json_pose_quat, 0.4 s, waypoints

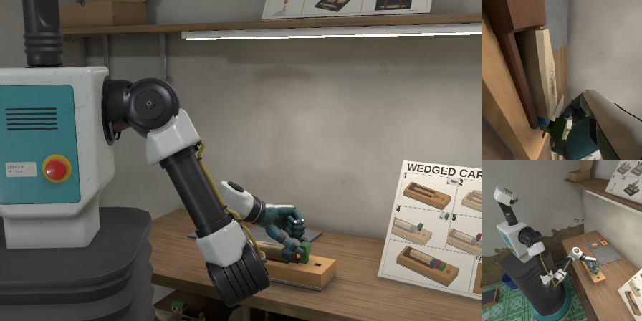R 282 -492 881, -36 -70 -62, 89 -45 0, 16, tips 16 25 124, 15 67 125, 6 45 63, -10 43 56, -22 42 51. Base. Camera -1010 -322 1374, 98 -2 -21, -2 -100 -2
{"arm": {"position": [0.282, -0.492, 0.881], "rotation": [0.227, 0.766, 0.470, -0.374], "gripper": 0.016, "thumb": [0.016, 0.025, 0.124], "index": [0.015, 0.067, 0.125], "middle": [0.006, 0.045, 0.063], "ring": [-0.010, 0.043, 0.056], "little": [-0.022, 0.042, 0.051]}, "base": [0.000, 0.000, 0.000]}

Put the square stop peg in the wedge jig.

{"arm": {"position": [0.281, -0.492, 0.875], "rotation": [0.224, 0.770, 0.467, -0.372], "gripper": 0.001, "thumb": [0.016, 0.039, 0.121], "index": [0.017, 0.053, 0.121], "little": [-0.021, 0.042, 0.051]}, "base": [0.000, 0.000, -0.001]}
